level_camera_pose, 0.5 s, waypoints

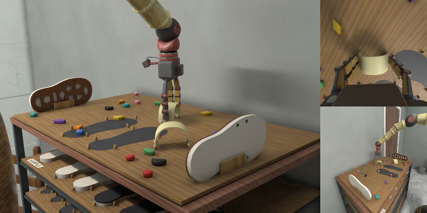R 25 318 1237, 0 100 0, -29 0 -96, 95. Base. Camera 369, -1 24 97, 100 3 0
R506579559500600500471500404095 B500500500

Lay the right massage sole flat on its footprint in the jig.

R506580559500600500471500404111
